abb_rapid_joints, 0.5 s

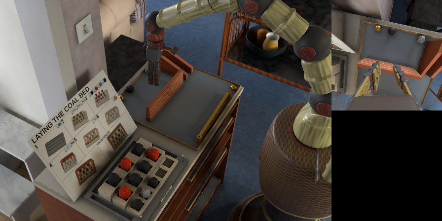R joints 10 29 23 73 1 55 -11, 696 -118 154, 0 1 -100, 0 -100 -1, 39. Torso joints 219. Base. Camera 297 1135 1369, 18 -65 -73, -96 -28 1
MoveAbsJ [10.5,28.8,23.5,73.0,1.0,54.7,-10.8], vmax, fine, tool0;
g_MoveTo 39.5;
Set_torso [219.1];
Set_base [0.0,0.0,0.0];

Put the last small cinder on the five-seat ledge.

MoveAbsJ [17.9,42.5,16.6,57.0,0.4,63.7,-21.9], vmax, fine, tool0;
Set_base [0.1,0.0,0.0];
